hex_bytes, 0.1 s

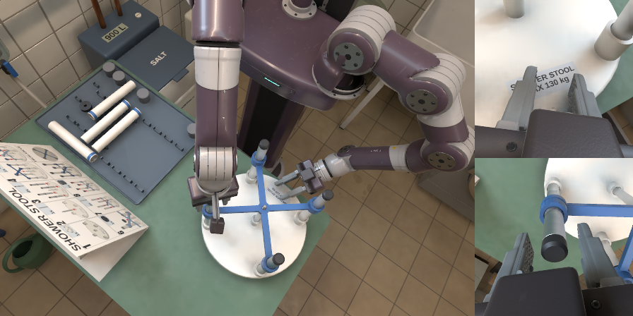R 14 706 214, 0 100 -1, 96 0 29, 50. L 237 922 324, -80 53 -28, -33 0 94, 36. Base. Camera 968, 9 90 42, 99 -10 0

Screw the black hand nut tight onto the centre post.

8327DE74A7E67FB7937858008057FD8008008009CC800800800
